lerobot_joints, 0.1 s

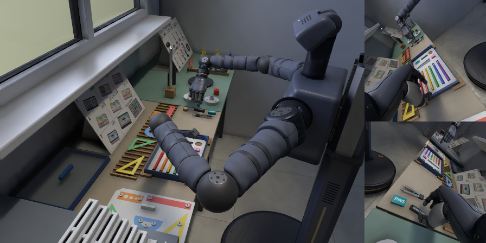R joints 72 45 -76 63 117 -82 -86, 575 -271 45, -1 3 -100, -15 99 3, 13, tips 15 27 124, 16 66 125, 7 44 74, -10 40 66, -21 39 60. L joints 66 80 -67 117 110 -62 -43, 421 271 122, 1 -1 -100, -28 96 -1, 12, tips 15 -28 124, 15 -67 126, 7 -43 74, -10 -40 66, -22 -39 59. Torso joints 555. Base. Camera -28 1054 816, 40 -75 -52, -87 -49 3
{"right_j1.pos": 72.1, "right_j2.pos": 45.3, "right_j3.pos": -75.6, "right_j4.pos": 62.8, "right_j5.pos": 117.0, "right_j6.pos": -81.8, "right_j7.pos": -86.3, "right_grip.pos": 13, "right_thumb_x.pos": 15.4, "right_thumb_y.pos": 26.8, "right_thumb_z.pos": 124.2, "right_index_x.pos": 15.5, "right_index_y.pos": 65.6, "right_index_z.pos": 124.9, "right_middle_x.pos": 6.6, "right_middle_y.pos": 43.8, "right_middle_z.pos": 74.2, "right_ring_x.pos": -10.1, "right_ring_y.pos": 40.2, "right_ring_z.pos": 66.4, "right_little_x.pos": -21.0, "right_little_y.pos": 38.8, "right_little_z.pos": 59.6, "left_j1.pos": 65.7, "left_j2.pos": 79.7, "left_j3.pos": -67.0, "left_j4.pos": 117.4, "left_j5.pos": 110.1, "left_j6.pos": -61.6, "left_j7.pos": -43.0, "left_grip.pos": 13, "left_thumb_x.pos": 15.2, "left_thumb_y.pos": -27.6, "left_thumb_z.pos": 124.0, "left_index_x.pos": 14.9, "left_index_y.pos": -66.9, "left_index_z.pos": 125.6, "left_middle_x.pos": 6.6, "left_middle_y.pos": -42.9, "left_middle_z.pos": 73.7, "left_ring_x.pos": -9.7, "left_ring_y.pos": -40.3, "left_ring_z.pos": 65.7, "left_little_x.pos": -21.7, "left_little_y.pos": -38.9, "left_little_z.pos": 59.4, "t1.pos": 555.4, "forward.pos": 0.0, "left.pos": 0.0, "turn_left.pos": 0.0}

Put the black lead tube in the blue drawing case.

{"right_j1.pos": 72.1, "right_j2.pos": 45.4, "right_j3.pos": -75.6, "right_j4.pos": 62.9, "right_j5.pos": 116.9, "right_j6.pos": -81.8, "right_j7.pos": -86.2, "right_grip.pos": 13, "right_thumb_x.pos": 15.2, "right_thumb_y.pos": 26.3, "right_thumb_z.pos": 123.8, "right_index_x.pos": 15.4, "right_index_y.pos": 65.8, "right_index_z.pos": 124.9, "right_middle_x.pos": 5.7, "right_middle_y.pos": 43.8, "right_middle_z.pos": 74.0, "right_ring_x.pos": -10.2, "right_ring_y.pos": 40.3, "right_ring_z.pos": 65.7, "right_little_x.pos": -20.6, "right_little_y.pos": 38.6, "right_little_z.pos": 59.4, "left_j1.pos": 65.8, "left_j2.pos": 79.5, "left_j3.pos": -67.0, "left_j4.pos": 117.6, "left_j5.pos": 109.6, "left_j6.pos": -61.7, "left_j7.pos": -42.5, "left_grip.pos": 13, "left_thumb_x.pos": 15.4, "left_thumb_y.pos": -28.1, "left_thumb_z.pos": 124.0, "left_index_x.pos": 15.2, "left_index_y.pos": -66.4, "left_index_z.pos": 125.6, "left_middle_x.pos": 6.6, "left_middle_y.pos": -43.1, "left_middle_z.pos": 74.0, "left_ring_x.pos": -9.8, "left_ring_y.pos": -40.3, "left_ring_z.pos": 65.6, "left_little_x.pos": -21.5, "left_little_y.pos": -38.9, "left_little_z.pos": 59.5, "t1.pos": 555.4, "forward.pos": 0.0, "left.pos": 0.0, "turn_left.pos": 0.0}
